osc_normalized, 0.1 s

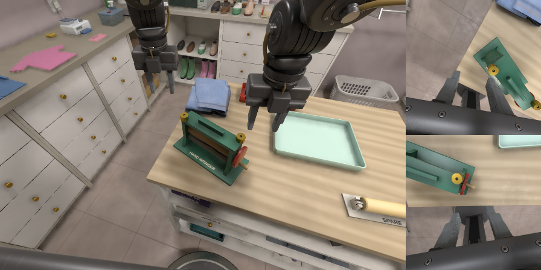R 433 -105 281, 0 0 -100, 0 -100 0, 47. L 572 177 267, 0 0 -100, 8 -100 0, 47. Base. Camera 128 8 587, 65 7 -76, 10 -99 0

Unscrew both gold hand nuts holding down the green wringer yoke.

[0.025, 0.006, -0.027, 0.001, 0.001, -0.264, 0.14, 0.000, -0.026, -0.023, -0.012, 0.001, -0.272, 0.14, 0.000, 0.000, 0.000]
